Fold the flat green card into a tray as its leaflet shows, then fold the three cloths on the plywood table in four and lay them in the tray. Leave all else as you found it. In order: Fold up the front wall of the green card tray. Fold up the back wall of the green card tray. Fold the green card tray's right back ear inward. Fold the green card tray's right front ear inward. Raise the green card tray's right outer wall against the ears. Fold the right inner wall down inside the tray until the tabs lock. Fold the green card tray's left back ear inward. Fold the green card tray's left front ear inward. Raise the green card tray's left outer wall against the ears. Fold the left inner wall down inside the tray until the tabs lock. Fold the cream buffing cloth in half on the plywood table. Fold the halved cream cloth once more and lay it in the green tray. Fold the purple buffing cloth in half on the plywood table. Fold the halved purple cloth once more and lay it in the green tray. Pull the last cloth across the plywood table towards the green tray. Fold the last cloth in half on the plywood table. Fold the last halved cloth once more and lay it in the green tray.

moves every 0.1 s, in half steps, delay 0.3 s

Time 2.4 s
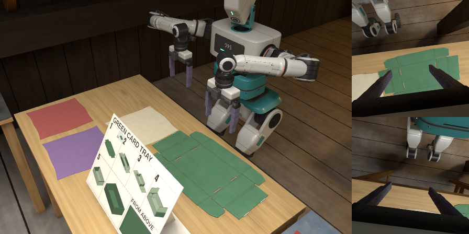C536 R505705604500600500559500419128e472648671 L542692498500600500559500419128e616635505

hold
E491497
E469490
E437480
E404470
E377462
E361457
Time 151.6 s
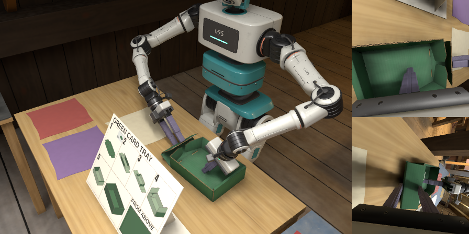C536 R503719498551563441541422452053e457659609 L527730470467587537443451566000e615636452

hold
R519510478
R519508478494500494500
R515506483
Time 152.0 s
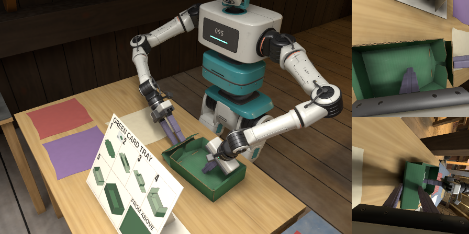C536 R503718498550564442542423451053e456658608 L527730470467587537443451566000e615636452

R511500488
R512492485490500492500
R517482482489500490500e505510504
R518484479489500490500
R519488478490500492500
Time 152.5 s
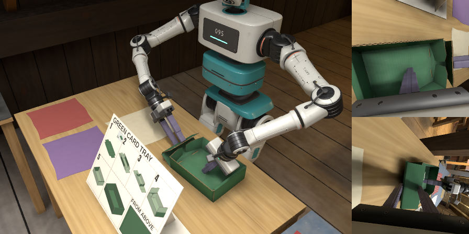C536 R503717497551563442541423452053e457659609 L527730470467587537443450566000e615637452

R519496478493500493500
R519500478494500494500
R516506480
R514514484
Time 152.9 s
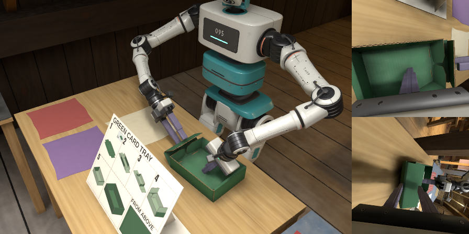C536 R506712494554557438537418457051e457660608 L527730470467587537443450566000e615636452

R510522489501500502500
R506526494504500502500
R503508493
R500504496
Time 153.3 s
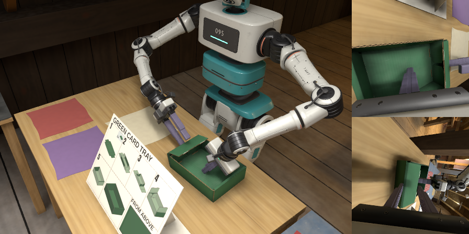C536 R509712491555555437536416458052e458661606 L527730470467587537443450566000e615636452

hold
hold
R499506498505500504484
R497512499511500510500
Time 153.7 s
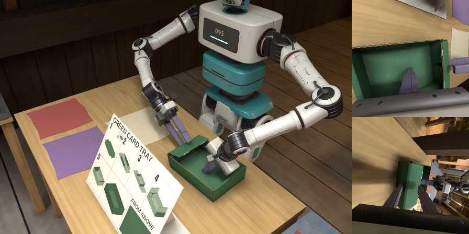C536 R510713491554556438537417458052e459661605 L527730470467587537443450565000e615636452

R501514497517500515500
R503512493520500516500
R505512492523500518500
R505514492524500520500
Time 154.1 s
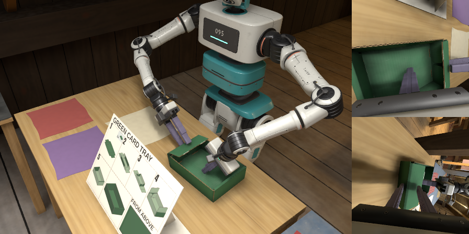C536 R510715491550564442542423452036e457656601 L527730470467587537443450566000e615636452

R504516491526500522500
R504514491526500522500
R503514493526502522500
R501512494526502522500
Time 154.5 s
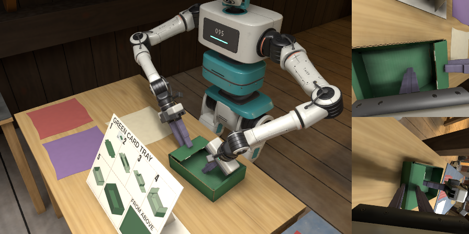C536 R511717490539580455553440440036e459646588 L527730470467587537443450566000e615636452

R500508496517500513500
hold
R497504499500500500500
hold
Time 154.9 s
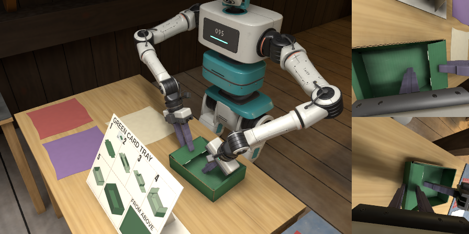C536 R511719489527591469560459431036e465639576 L527730470467587538443450565000e615636452

hold
R496508500513500509490
R493514504523500518490
R495516503526500522492
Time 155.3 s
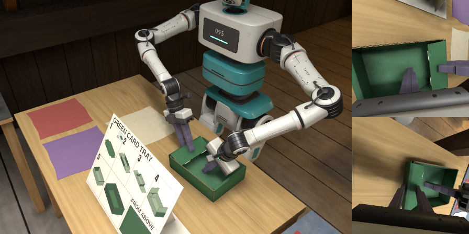C536 R511719489527591469560459431036e465639576 L527730470467587537443450566000e615636452

R495520503524500520500
R495524503523500518497
R493526504522500519500
R493524504518500517500
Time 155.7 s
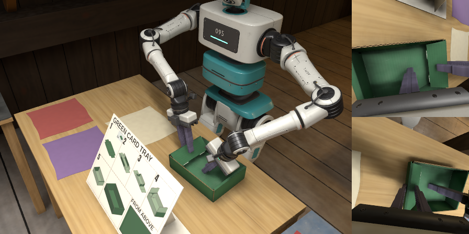C536 R511720489513598485564480426027e473635566 L527730470467587538443450566000e615636452

R493522504515500512500
hold
R496508500
hold
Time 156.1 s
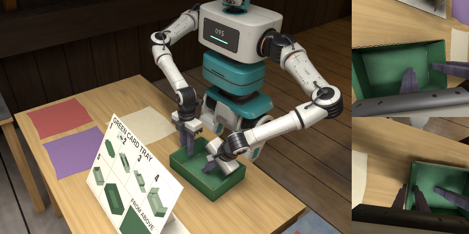C536 R510725490502600498566498424027e483636558 L527730470467586538444450566000e615636452

R499502498
hold
hold
hold
hold
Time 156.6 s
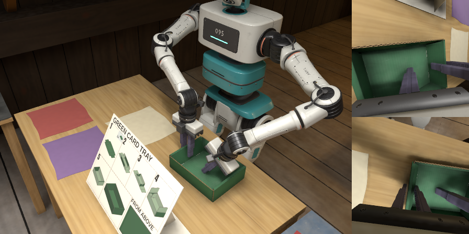C536 R510725490501600499566499424026e484636558 L527730470467586538444450565000e615636452

hold
R494508502500500500473
R492512505501500502500
hold
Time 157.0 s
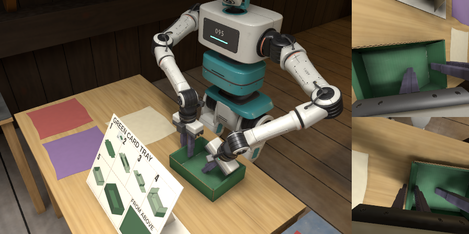C536 R510725490501600499565499424027e484636558 L527730470467586538444450565000e615636452

hold
hold
hold
hold
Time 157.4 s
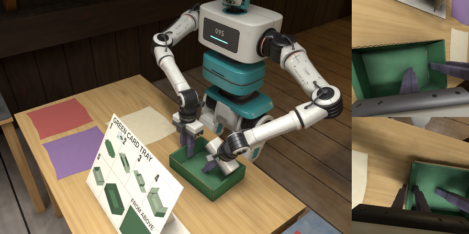C536 R510725490501600498566498424020e484636558 L527729470466586538444449566000e615637452

hold
R492510503
hold
hold
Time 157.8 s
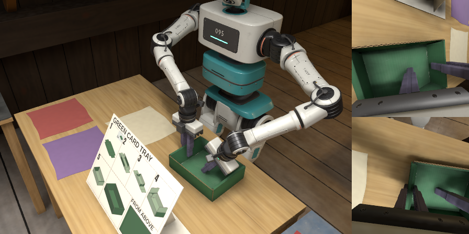C536 R510725490501600498565497424019e483636558 L527730470466586538444449566000e615637452

R492506503
R490504504
R490500504 L504526507
R490498504
R494498502
hold
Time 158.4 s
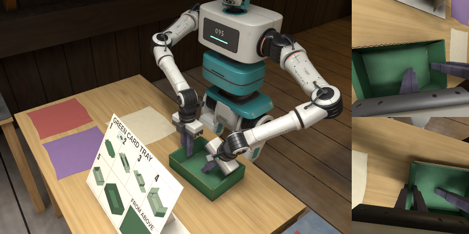C536 R510725490501600498566497424018e483636559 L527730470466586538444449565000e615637452

hold
hold
hold
hold
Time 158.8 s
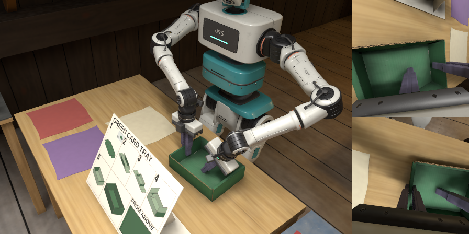C536 R509725491501600499566499424009e483636558 L526730470466586538444449565000e615637452

hold
R498502497 L504514507
R496504498 L503498508503500498500
R496506498 L502476511
R498508497 L500454514506500501500
R500510500 L496446519508494509500
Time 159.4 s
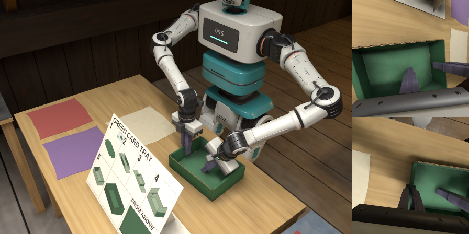C536 R509725491500600500566500424009e483636558 L526729470467586538444449565000e615636452

L495452529512486516500
L493454538516482521500
L491456539516482521500
L494466532512484516500
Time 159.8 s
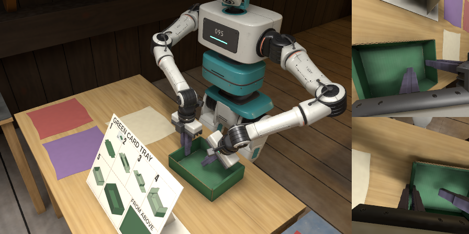C536 R509725491500600500566500424008e484636558 L526720474462583541444444561000e622634453

L495476522509488511500
L498488511506494506500
L499496503502500503500
hold
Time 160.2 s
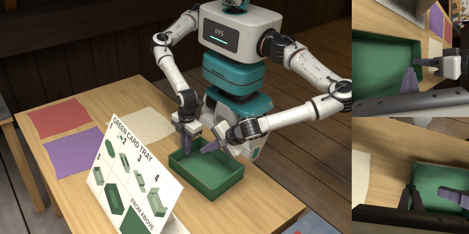C536 R509725491500600500566500424008e484636558 L525711482446572542445431548000e631633457

hold
hold
hold
L497502514504496502500
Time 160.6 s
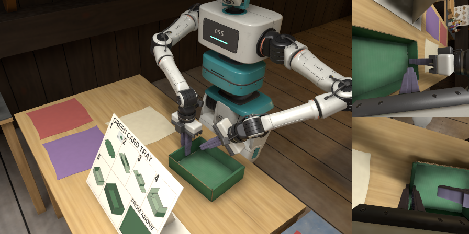C536 R509725491500600500566500424008e484636558 L525710483444570543447429546000e632632457

L495500529507492507500
L495498544510488512500
L494498554512486516500
L491498558512486516500
L490500556511486514500
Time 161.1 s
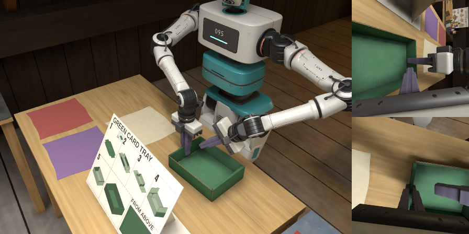C536 R509725491500600500566500424008e484636558 L524710487439567543448426541000e633633458

L490508544508492509500
L489512531
L491508515
hold
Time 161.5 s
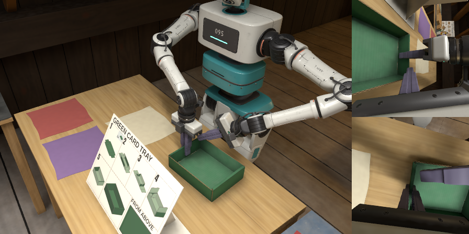C536 R509725491500600500566500425008e484636558 L522710500428556541452417529000e634635458

hold
hold
hold
hold
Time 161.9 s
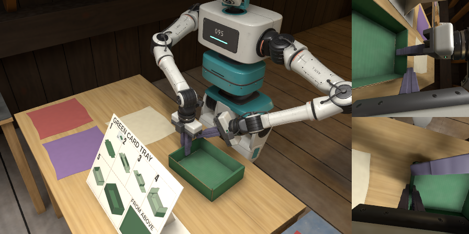C536 R509725491500600500566500424008e484636558 L521711502428555542453416529000e632636458

L501502497
L500502496
hold
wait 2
L498504501
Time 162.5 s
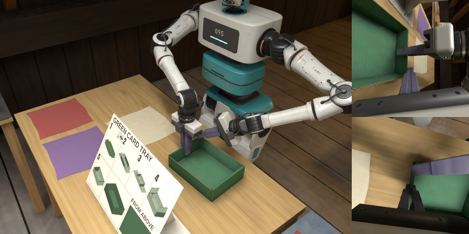C536 R509725491500600500566500424008e484636558 L521711502428555542453417529000e633636458

L498508501
L500510500
L499510498
L501514497
L501516497
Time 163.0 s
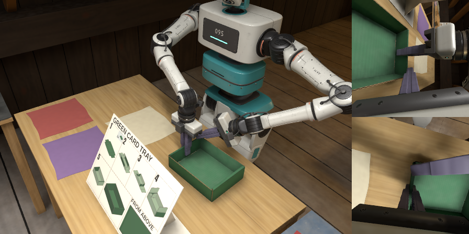C536 R509725491500600500566500424008e484636558 L521712502428555542453416529000e632637458

R502512499 L501520497
L501524497
R502514499 L501526497
L501530497
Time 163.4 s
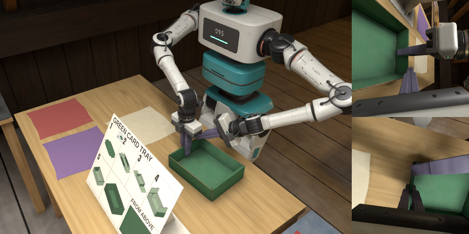C536 R509725491500600500566500424009e484636558 L521712502427554542454416529000e632637458

R502514499 L501532497
L502536496
R502516499 L502538496
L502540496
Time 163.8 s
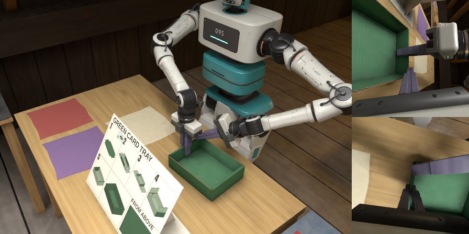C536 R509725491500600499566499424009e483636558 L521713502427553542455415529000e632638458

hold
hold
hold
hold
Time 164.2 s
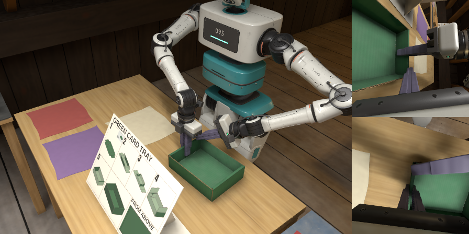C536 R509726491500600499566499424009e483636558 L521713502426552542456415528000e633639458

hold
R500510500500500500535 L501528497500500496500
R497506499 L499518498501500497500
R497504499 L500504496499500498500
R497502499 L503488493
L509478487
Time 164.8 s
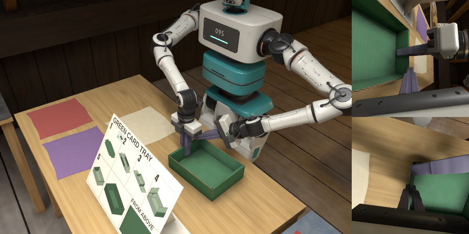C536 R509726491501600499566499425009e483636559 L521713502426552543456414528000e633639459

L513474487
L515478490500500500500
R502500499 L512482493
R500490500 L511486495
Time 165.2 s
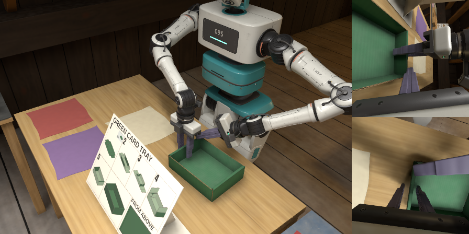C536 R508726491500600499566499424044e483636559 L522709501426553543456415528000e636636459

R500476500 L510484496
R500458500 L510484496
R500444500 L511486495
R498442504 L511486495
